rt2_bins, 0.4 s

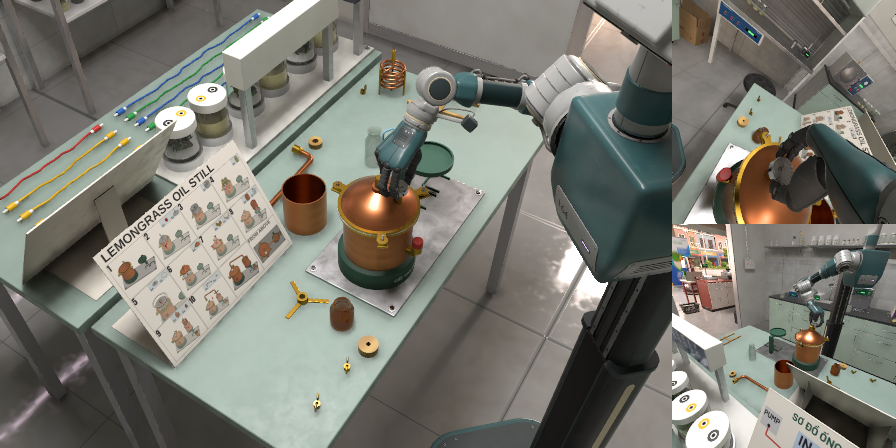R 250 -369 271, 2 -1 -100, 82 57 1, 31, tips 15 22 124, 24 67 125, 6 69 124, -10 43 56, -22 42 51. Base. Camera 575 615 1250, -13 -67 -73, -98 20 -1

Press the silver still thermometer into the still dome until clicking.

0 128 128 131 128 128 128 212 126 117 132 129 134 129 128 133 129 128 128 128 128 128 128 128 128 128
